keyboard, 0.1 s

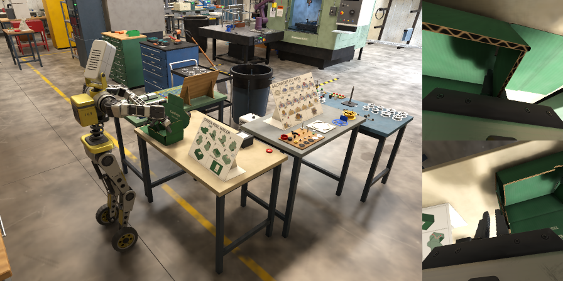R -307 974 1926, 29 90 32, -65 -5 76, 13. L -437 1093 2176, 26 94 21, -65 1 76, 3. Base. Camera 1120, 0 48 88, 100 0 0

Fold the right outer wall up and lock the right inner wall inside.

R> a3 r4 w3 k1 j4 L> x3
